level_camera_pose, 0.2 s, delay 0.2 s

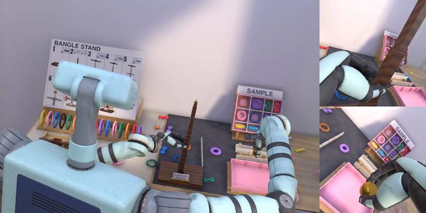R 426 866 1117, 0 100 0, 14 0 99, 21, tips 13 23 104, 18 56 105, 3 56 105. L 175 907 1183, 94 35 -5, -6 2 -100, 10, tips 14 -26 105, 18 -49 106, 6 -48 104. Base. Camera 1801, 5 53 84, 100 -9 0
R606717529500600500514500599021t500500500i500500500m500500500 L544727546594535495494502400010t500500500i500500500m500500500 B500500500

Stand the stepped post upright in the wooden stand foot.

R606717529500600500514500599006t502516495i500491498m501495498 L543729546595529495492509401000t505459475i498529483m499511494
